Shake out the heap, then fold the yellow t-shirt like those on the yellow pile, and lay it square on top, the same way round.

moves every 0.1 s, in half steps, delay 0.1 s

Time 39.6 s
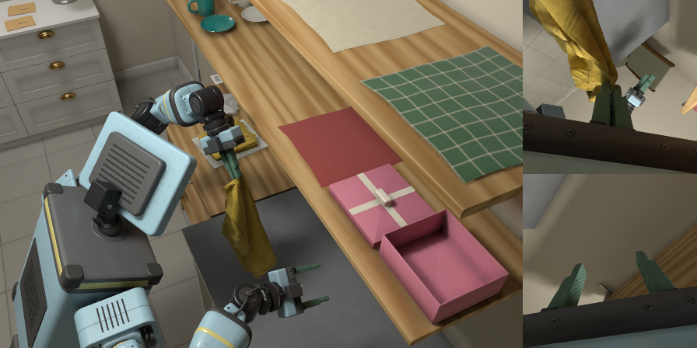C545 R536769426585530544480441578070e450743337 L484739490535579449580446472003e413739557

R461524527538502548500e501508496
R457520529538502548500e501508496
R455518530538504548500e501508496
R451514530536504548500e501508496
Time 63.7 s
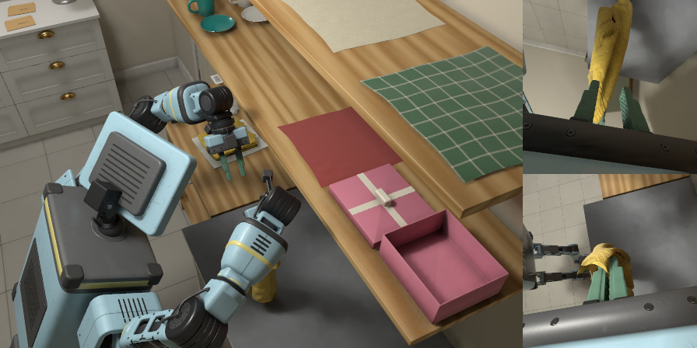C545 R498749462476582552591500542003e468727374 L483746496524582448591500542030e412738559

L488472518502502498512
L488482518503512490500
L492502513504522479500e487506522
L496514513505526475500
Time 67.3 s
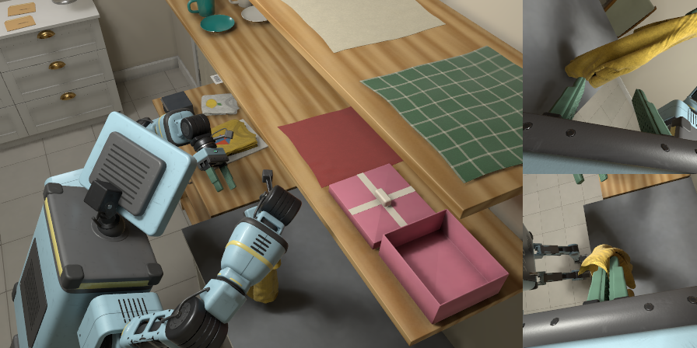C545 R498749462476582552591500542003e468727374 L473772509546551427455442432066e395783589

L500524496510518469500
L501522496510518469500
L500524496510518470500
L500524498510518469503
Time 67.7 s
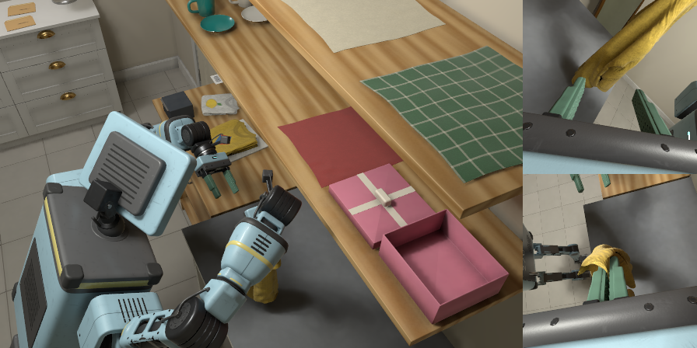C545 R498749462476582552591500542003e468727374 L473777509547546425437458435066e393790589

L500522498510518469500
L498524496510518469500
L497522494508518469500
L500524496508518469500e492526499
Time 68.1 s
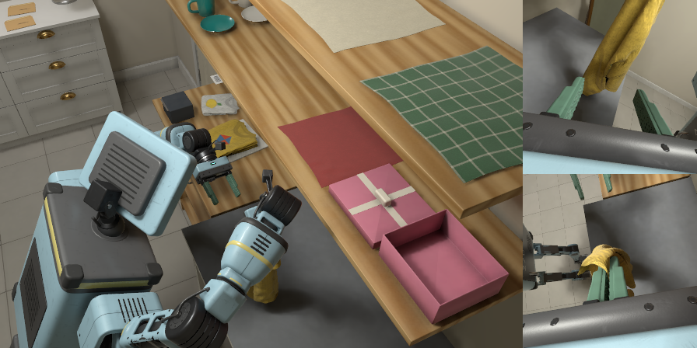C545 R498749462476582552591500542003e468727374 L473782508547542422421480442069e392797589

L500522496510516470500
L500512498506510481500
hold
L500500500500500500500
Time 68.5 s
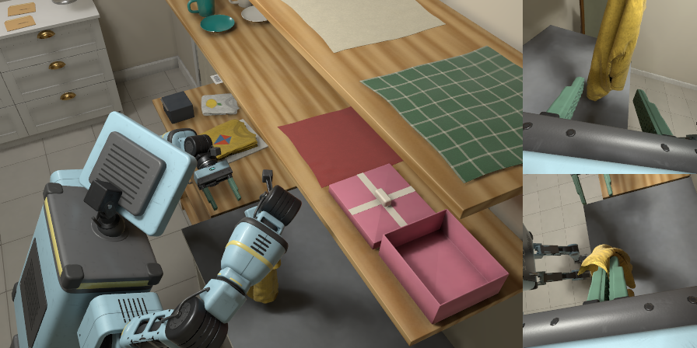C545 R498749462476582552591500542003e468727374 L473786507545537419413500451069e391802589

hold
R500500500500502500500 L500502498
R502500502500512504500 L501504490500494500500
R504498503503522508500 L502504480500486500500
R506498501505526509500e496504484 L503504473500484500500
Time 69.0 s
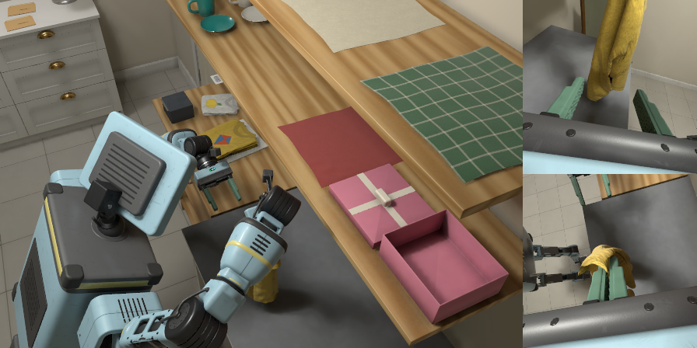C545 R498749462477582553592500540003e467727373 L473786507546537419413500450069e391802589

R508498501505526509500 L503504473500484500500
R508498503503526510500 L505506473500484500500
R506498503503526510500 L503506475500484500500
R506500503503526510500 L501506476500486500500
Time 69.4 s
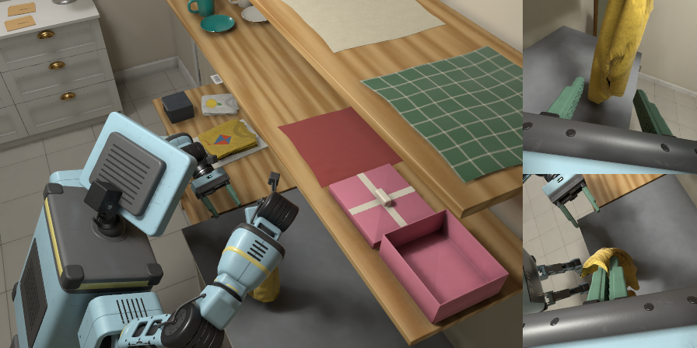C545 R499749463482579559597506522003e466727370 L474787502555537425419500441069e391800589

R506498503505528509500 L503504473498486498500
R508498503503528510500 L503506473500484500500
R506498501503528510500 L503506475500484500500e519492492
R506498501503526510500 L503506475500484500500e523494489
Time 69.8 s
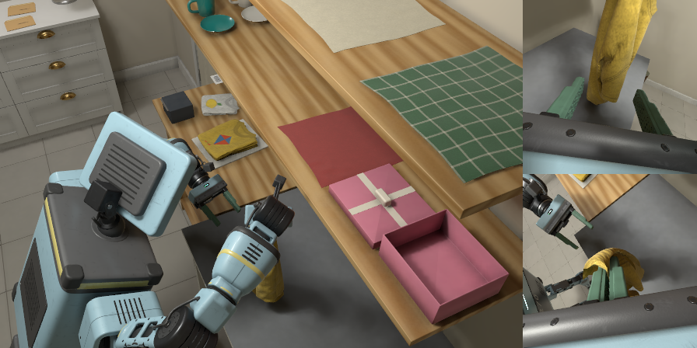C545 R501748464490576564599514500003e463726368 L474788495564537433428500431069e395799588

R508498501505526509500 L503504475498484500500e525502487
R508500503505526509500 L501506476500484500500
R508498503503528510500e489496491 L503506475500484498500
R506498503503528510500e487494496 L503506475500484498500
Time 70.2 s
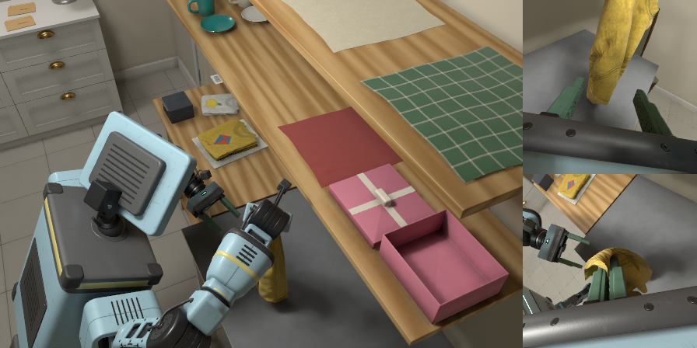C545 R503748464497573568596521481003e460724366 L475789490572536441436500423069e400799585

R508498501503526510500 L501504476500484500500
R508498501503526510500 L501504476500484500500
R506500501505526509500e463470511 L503504473498486500500
R506500501505526509500e448458521 L503506475500486500500
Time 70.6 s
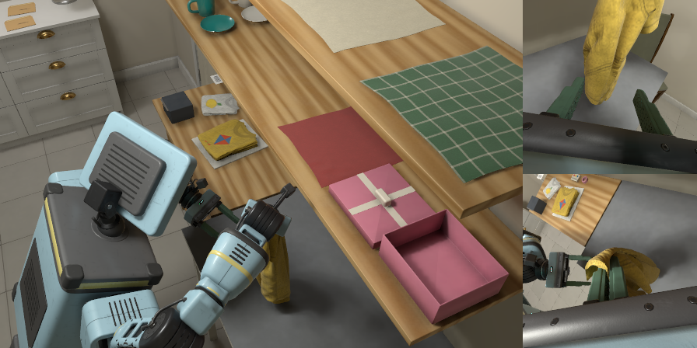C545 R505748465506572569588528463003e457722365 L475790484579535449446501416069e408801579

R508498499505524509500e452462520 L501504478500486500500
R506500497503516506500 L500502486500490498500
hold
hold
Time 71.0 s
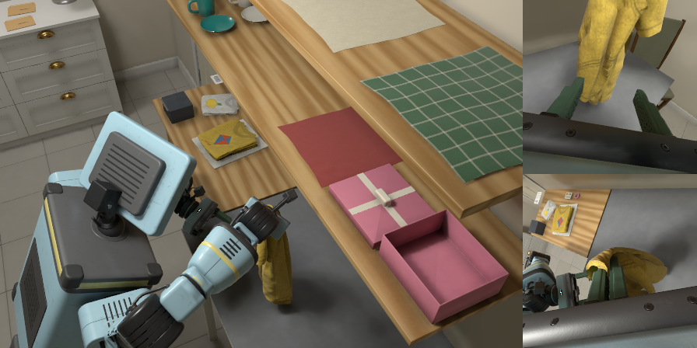C545 R506748464513570570579535450003e448715368 L476791480583535457454500411069e415802573

hold
hold
hold
hold
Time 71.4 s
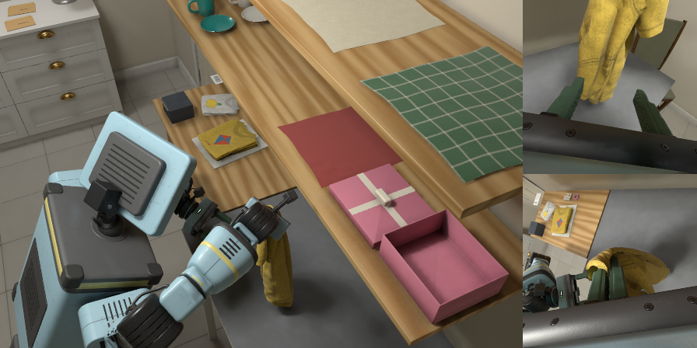C545 R506748464513570570579535450003e448715368 L476791480583534457454500411069e415802573

hold
hold
hold
hold
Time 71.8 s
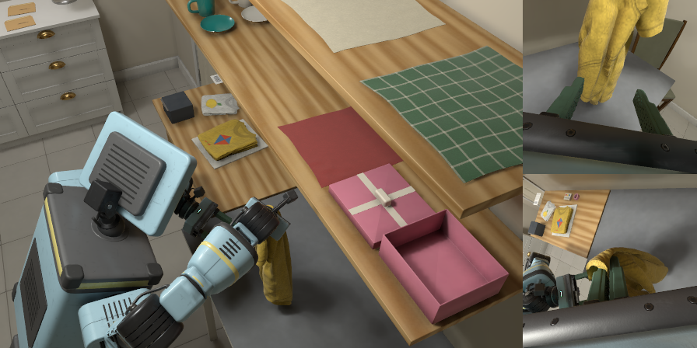C545 R506748464513570570579535450003e448715368 L476791480583534457454500411069e415802573

hold
hold
hold
hold
hold
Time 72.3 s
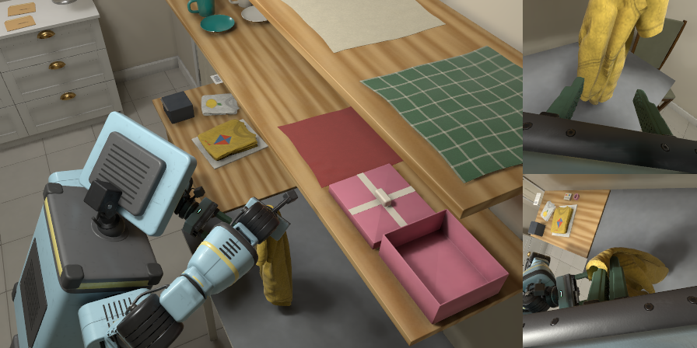C545 R506748464513570570579535450003e448715368 L476791480583534457454500411069e415802573

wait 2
L512496486500490500500
L527490474498478498497
L534488466498474498500
L532488468500472498497
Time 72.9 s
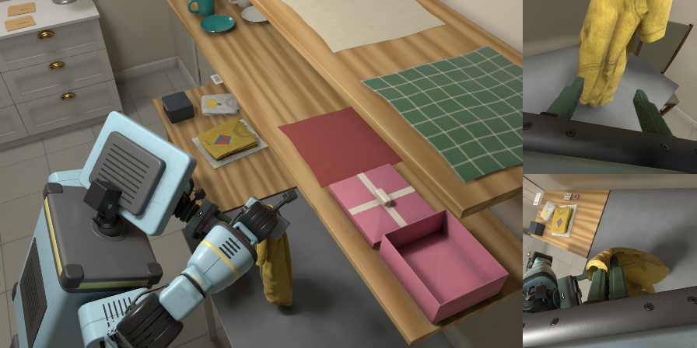C545 R506748465513570570579535450003e448715368 L478790477587534463461500408068e420802568

L530486468500472496500
L529488470500476496500
L518492482500486498500
hold
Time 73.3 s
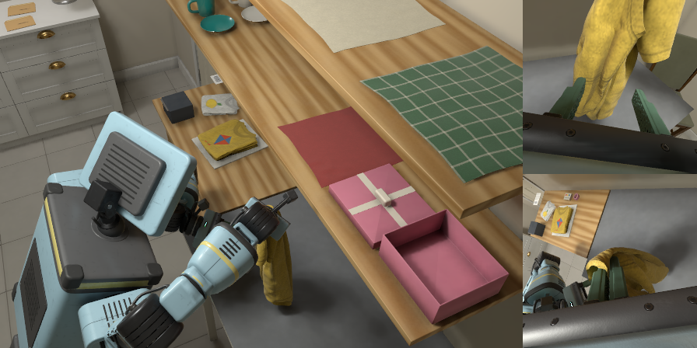C545 R506748464513570570579535450003e448715368 L485788471592532479477500403065e431799553

hold
hold
hold
hold
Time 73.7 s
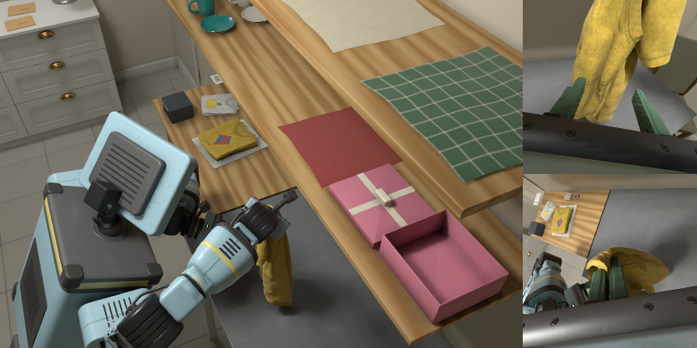C545 R506748464513570570579535450003e448715368 L486787470593531482481500402065e432798551

hold
hold
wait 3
L510502501500498500495
L520502502500498500491e500496502
